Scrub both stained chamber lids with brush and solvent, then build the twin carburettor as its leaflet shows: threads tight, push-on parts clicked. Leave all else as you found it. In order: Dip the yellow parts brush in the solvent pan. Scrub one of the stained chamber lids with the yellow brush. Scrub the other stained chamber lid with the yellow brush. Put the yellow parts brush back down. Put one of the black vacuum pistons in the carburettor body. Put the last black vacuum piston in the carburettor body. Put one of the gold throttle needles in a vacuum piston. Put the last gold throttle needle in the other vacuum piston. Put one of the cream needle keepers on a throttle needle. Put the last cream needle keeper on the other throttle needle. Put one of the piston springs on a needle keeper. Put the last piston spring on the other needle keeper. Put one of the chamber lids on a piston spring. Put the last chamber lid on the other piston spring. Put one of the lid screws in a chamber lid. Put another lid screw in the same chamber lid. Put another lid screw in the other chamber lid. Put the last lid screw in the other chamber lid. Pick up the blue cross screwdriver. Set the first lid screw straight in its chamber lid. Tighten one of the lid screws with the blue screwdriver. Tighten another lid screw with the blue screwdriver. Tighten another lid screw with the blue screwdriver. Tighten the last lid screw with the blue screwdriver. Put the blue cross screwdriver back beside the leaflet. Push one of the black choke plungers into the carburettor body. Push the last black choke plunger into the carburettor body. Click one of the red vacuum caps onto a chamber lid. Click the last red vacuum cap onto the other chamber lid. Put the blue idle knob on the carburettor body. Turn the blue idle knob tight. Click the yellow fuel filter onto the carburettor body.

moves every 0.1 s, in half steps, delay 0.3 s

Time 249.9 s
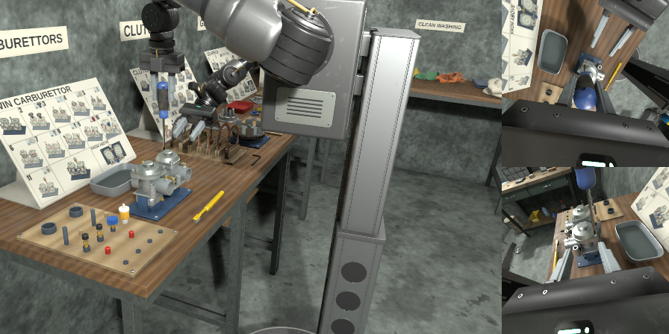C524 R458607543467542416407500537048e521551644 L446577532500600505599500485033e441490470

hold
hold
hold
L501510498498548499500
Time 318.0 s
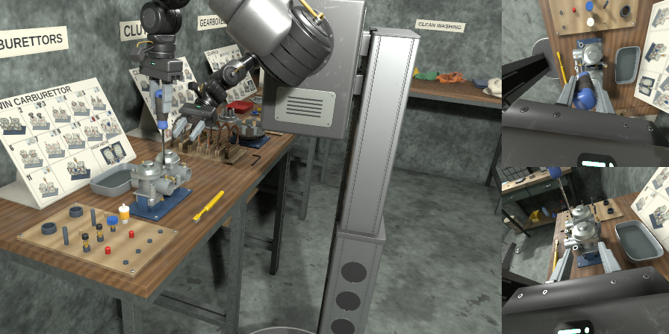C524 R457607543467542416407500537048e521551644 L450575503498600497412500547032e446469454

L506500500500382500500
L506500502500382500500
L503500503498384499500e488516490
L503500503500384500500
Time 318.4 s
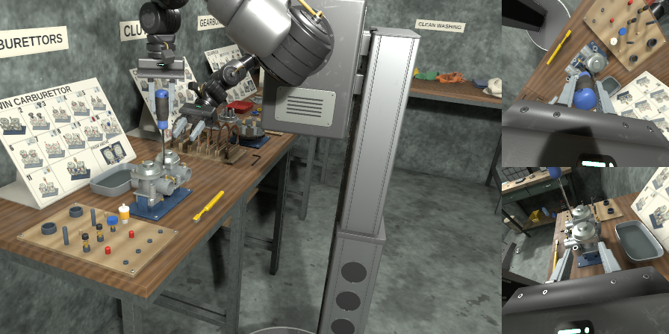C524 R458607543467542416407500537048e521551644 L451576503502600496407500464032e443473452

L503500503500382500500
L503498505500380500500e489514488
L501498504500382500500
L501500504500384500500
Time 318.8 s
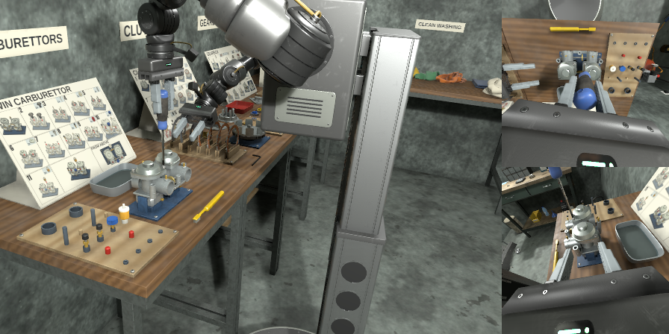C524 R458607543467542416407500537048e521551644 L452576504504600499466500406032e441477450

L499500504500382500500e490514491
L497500503500382500500
L497498503500382500500
L497500503501392498500e495510496
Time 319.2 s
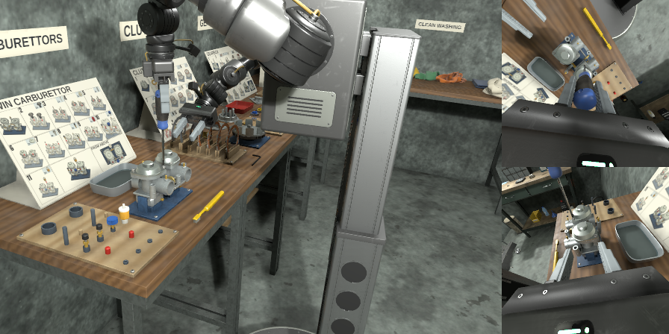C524 R457607543467542416407500537048e521551644 L452576505504600502548500412032e438480448

L499504502501428498500
L500508500500482500500
L502506499500544500500
L503504497500592500500
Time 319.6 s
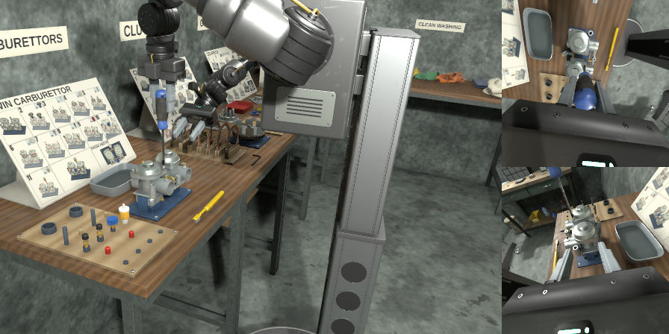C524 R457607543467542416407500537048e521551644 L451576505502600504594500467032e437482447

L504504495500614500500e508488509
L504504495500622500500
L504504495499620502500
L502506494499618502500
